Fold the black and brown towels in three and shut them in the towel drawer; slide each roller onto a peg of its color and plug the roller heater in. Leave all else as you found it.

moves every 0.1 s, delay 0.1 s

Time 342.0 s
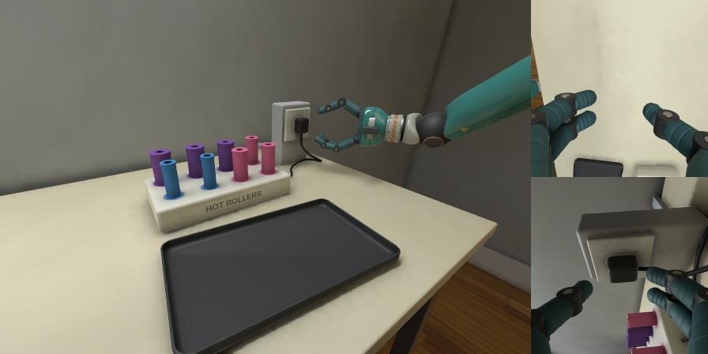C524 R539530400413504550503600497056t500463646i512536647m488536647e608480315 L395507267501600501445500584046t500532646i512469647m488469647e378471197 E467524

R519485489t500493500i500507500m500506500
R519485489t500496500i500504500m500504500
R518485490t500492500i500509500m500509500
R518485490t500497500i500504500m500504500
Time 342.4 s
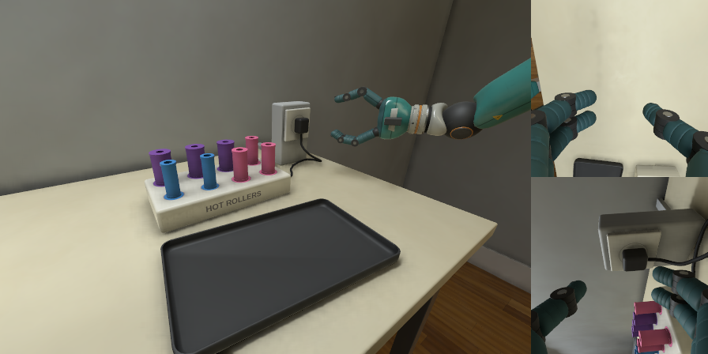C524 R547523395413504549503600497067t500457646i512541647m488541647e613472310 L395507267501600501445500584046t500532646i512469647m488469647e378471197 E467524

R518485490t500491500i500510500m500510500
R518485490t500496500i500504500m500504500
R515488492t500492500i500508500m500508500
R510492494
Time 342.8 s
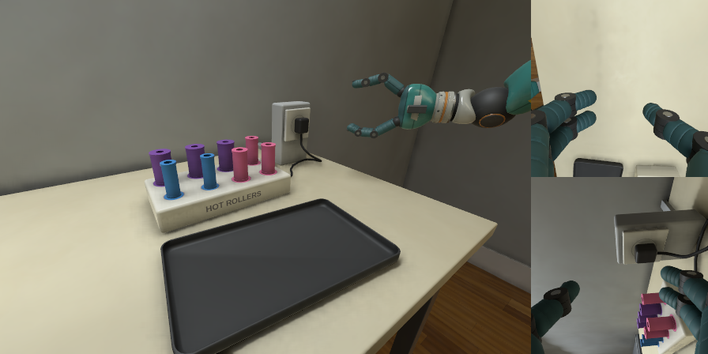C524 R555517391413504549503600497082t500450646i512549647m488549647e617465306 L395507267501600501445500584046t500532646i512469647m488469647e378471197 E467524

R505496497
hold
hold
hold
